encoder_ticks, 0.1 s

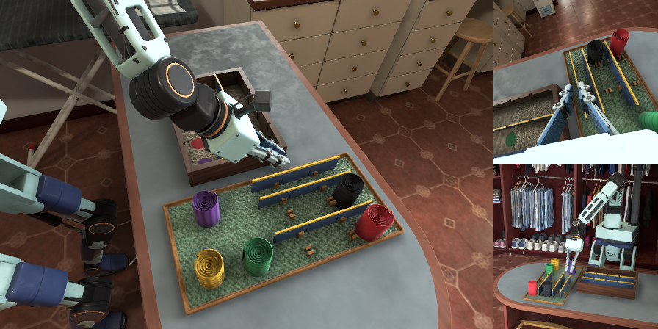R joints -25 48 -45 114 120 39 65, 652 -59 115, 67 8 -74, 13 -99 0, 14. Torso joints 373. Base. Camera 507 -398 567, 14 58 -80, 98 -19 3
1760,2592,1535,3344,3414,2492,2792,14,373,0,0,2048

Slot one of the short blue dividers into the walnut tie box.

1775,2606,1537,3334,3425,2518,2768,14,373,0,0,2048
